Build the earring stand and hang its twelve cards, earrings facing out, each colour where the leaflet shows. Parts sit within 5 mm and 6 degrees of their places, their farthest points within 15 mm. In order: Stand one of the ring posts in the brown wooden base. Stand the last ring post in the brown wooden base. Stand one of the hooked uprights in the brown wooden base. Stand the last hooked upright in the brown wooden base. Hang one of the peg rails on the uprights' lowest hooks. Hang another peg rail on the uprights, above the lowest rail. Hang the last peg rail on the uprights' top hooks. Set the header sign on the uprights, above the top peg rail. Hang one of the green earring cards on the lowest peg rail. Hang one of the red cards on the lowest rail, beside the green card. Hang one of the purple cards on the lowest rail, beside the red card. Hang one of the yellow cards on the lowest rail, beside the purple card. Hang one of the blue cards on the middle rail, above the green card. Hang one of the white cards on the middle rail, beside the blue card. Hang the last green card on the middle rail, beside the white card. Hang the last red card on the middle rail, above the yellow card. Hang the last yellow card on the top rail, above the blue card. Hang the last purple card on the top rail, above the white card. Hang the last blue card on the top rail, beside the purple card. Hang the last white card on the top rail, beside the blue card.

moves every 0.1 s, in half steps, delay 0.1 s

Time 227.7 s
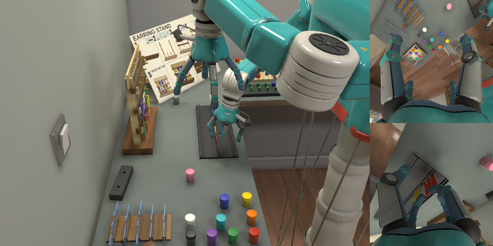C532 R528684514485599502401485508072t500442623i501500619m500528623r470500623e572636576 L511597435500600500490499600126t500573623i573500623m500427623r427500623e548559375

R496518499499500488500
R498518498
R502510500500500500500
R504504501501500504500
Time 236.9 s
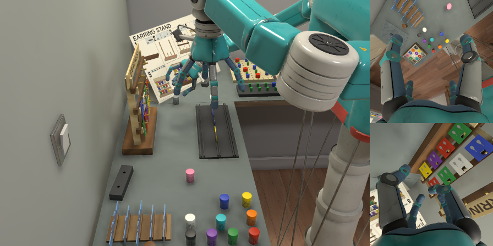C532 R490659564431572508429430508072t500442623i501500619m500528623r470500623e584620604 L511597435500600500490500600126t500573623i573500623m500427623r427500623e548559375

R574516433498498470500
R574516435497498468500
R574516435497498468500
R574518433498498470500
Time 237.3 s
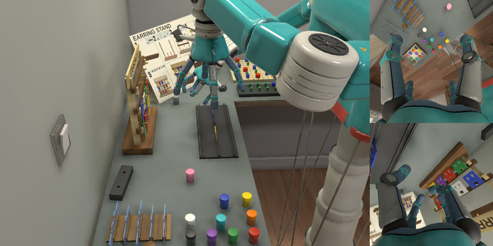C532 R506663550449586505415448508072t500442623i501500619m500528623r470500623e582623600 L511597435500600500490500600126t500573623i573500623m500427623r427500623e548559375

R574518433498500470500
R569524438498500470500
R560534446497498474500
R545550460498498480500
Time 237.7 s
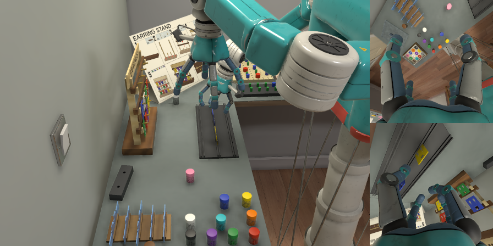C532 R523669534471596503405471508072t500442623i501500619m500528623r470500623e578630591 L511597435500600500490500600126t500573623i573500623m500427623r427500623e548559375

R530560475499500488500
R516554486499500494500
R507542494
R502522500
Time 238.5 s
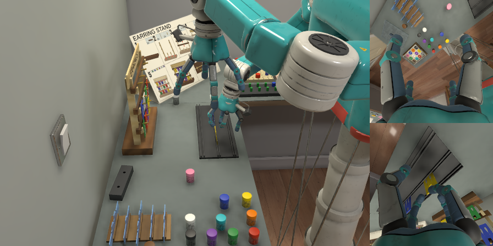C532 R529683529479598502402479508072t500442623i501500619m500528623r470500623e581635587 L511597435500600501490499600126t500573623i573500623m500427623r427500623e548559375

R492508502499500488500
R490512500501500484500
R492514500501502484500
R494516499499502488500
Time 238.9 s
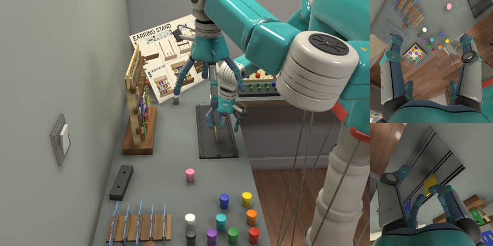C532 R528685529487599502401487508072t500442623i501500619m500528623r470500623e579635585 L511597435500600500490500600126t500573623i573500623m500427623r427500623e548559375

R498518500
R502512500500500502500
R504504499501500506500
R504498499499500506500
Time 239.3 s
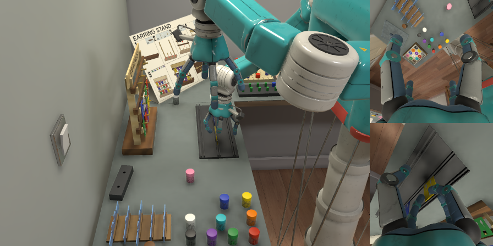C532 R527689529491600502401491509072t500442623i501500619m500528623r470500623e578636583 L511597435500600500490500600126t500573623i573500623m500427623r427500623e548559375

R502498502499500506500
Re500496508
R502498500
hold
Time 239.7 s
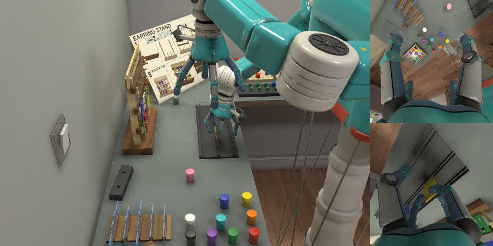C532 R527689529488599502401488509072t500442623i501500619m500528623r470500623e578635585 L511597435500600500490500600126t500573623i573500623m500427623r427500623e548559375

hold
Rm500492500
Rm500494501
Rm500494501
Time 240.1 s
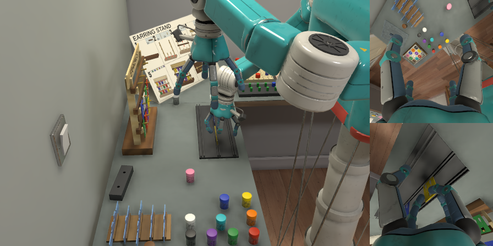C532 R527689529488599502401488509070t500442623i501500619m500526623r470500623e578635585 L511597435500600501490499600126t500573623i573500623m500427623r427500623e548559375

Rm500494501
Rm500493501
Rm500492500
Rm500492499
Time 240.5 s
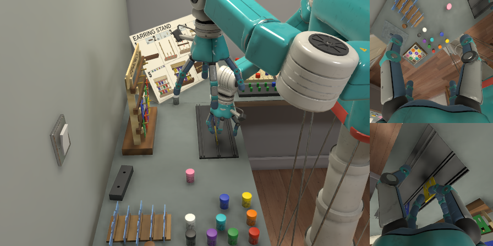C532 R527689529488599502401488509062t500442623i501500619m500518625r470500623e578635585 L511597435500600500490500600126t500573623i573500623m500427623r427500623e548559375

hold
hold
Rm500497499
Rm500496498
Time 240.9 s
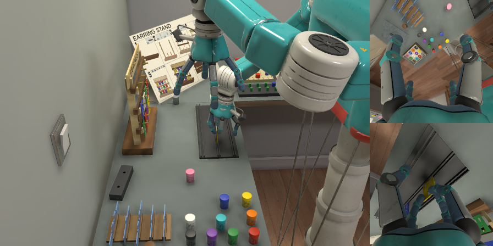C532 R527689529488599502401488509057t500442623i501500619m500513624r470500623e578635585 L511597435500600500490500600126t500573623i573500623m500427623r427500623e548559375

Rm500495497
Rm500494497
Ri499500500m500494497
hold
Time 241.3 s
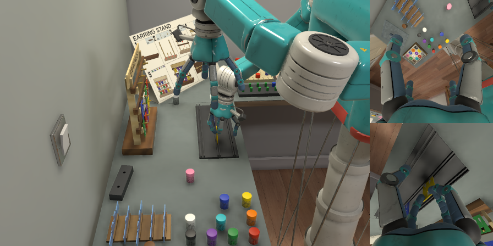C532 R527689529488599502401488509056t500442623i501500618m500512623r470500623e578635585 L511597435500600500490500600126t500573623i573500623m500427623r427500623e548559375

R502494500
R502478502i500500501
R500458502
R492432502501500504500
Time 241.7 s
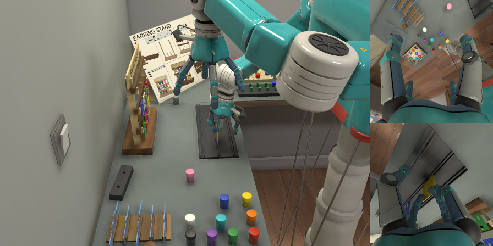C532 R527686529488599502401488509056t500442623i500500619m500512623r470500623e578635585 L511597435500600500490499600126t500573623i573500623m500427623r427500623e548559375

R482416502500500508500
R459416500500500518500
R437424501501500524500
R425426504500502529500
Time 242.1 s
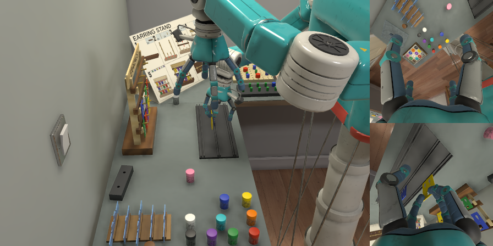C532 R520670529479598502403478509056t500442623i500500619m500512623r470500623e573631586 L511597435500600500490500600126t500573623i573500623m500427623r427500623e548559375

R425428504500502531500
R425428504501500533500
R425428504501500533500
R425428504500502531500
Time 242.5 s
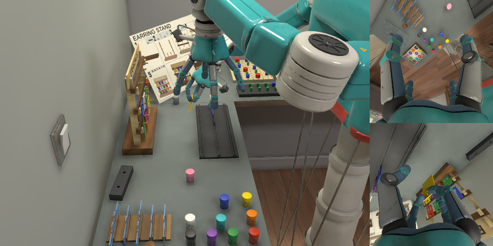C532 R503655530457590503410457509056t500442623i500500619m500512623r470500623e566626586 L511597435500600500490500600126t500573623i573500623m500427623r427500623e548559375

R425430502500502531500
R423438502500500527500
R423450502499500523500e472474492
R423470502499500516500
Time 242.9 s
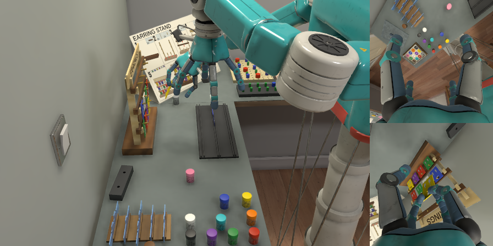C532 R486641531440580503421440510056t500442623i500500619m500512623r470500623e560620584 L511597435500600500490500600126t500573623i573500623m500427623r427500623e548559375

R427486503500500510500
R439498501499500506500
R455502499
R478502501
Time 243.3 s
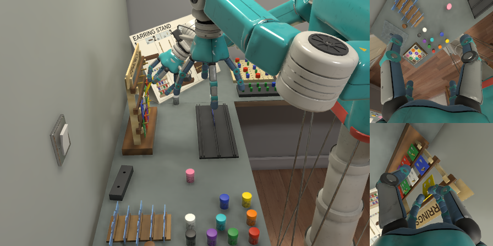C532 R471639531435576503425435510056t500442623i500500619m500512623r470500623e554617581 L511597435500600500490500600126t500573623i573500623m500427623r427500623e548559375

R494498501
hold
hold
R500498498502502500500
R497498497503504497500
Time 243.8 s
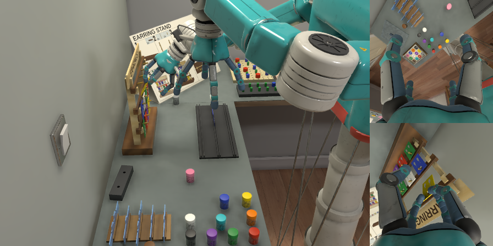C532 R469640531435576503425435510056t500442623i500500619m500512623r470500623e553616579 L511597435500600500490500600126t500573623i573500623m500427623r427500623e548559375

R495496497505506497500
R493496497505506497500
R491498498
R488498501
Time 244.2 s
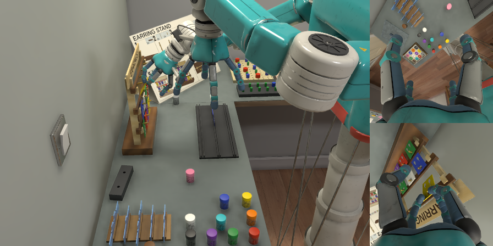C532 R467640531436577508424436511056t500442623i500500619m500512623r470500623e550615576 L511597435500600501490499600126t500573623i573500623m500427623r427500623e548559375

R488500501
R488500501
hold
hold
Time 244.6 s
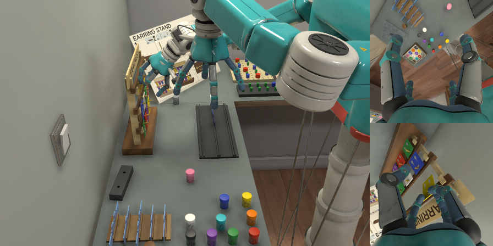C532 R464640531437577508424436511056t500442623i500500619m500512623r470500623e549615575 L511597435500600500490500600126t500573623i573500623m500427623r427500623e548559375

hold
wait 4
Ri502500499m500506500
Ri503500499
Ri504500500m500506500
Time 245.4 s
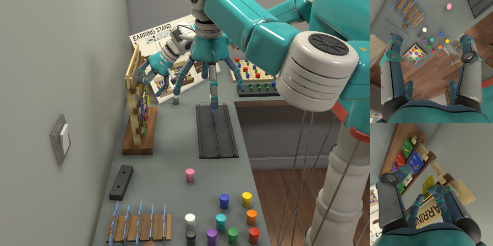C532 R464640531437577508424436511058t500442623i500500618m500514623r470500623e549615575 L511597435500600500490500600126t500573623i573500623m500427623r427500623e548559375

Ri502500500m500506499
Ri500500501m500506499
Ri498500500m500508500
Rm500509501
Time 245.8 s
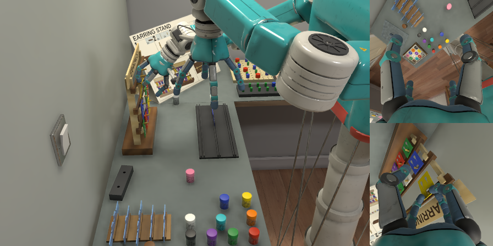C532 R464640531437577508424436511063t500442623i503500618m500519622r470500623e549615575 L511597435500600500490500600126t500573623i573500623m500427623r427500623e548559375

hold
hold
R502498500501500504500
R500498500502500510500
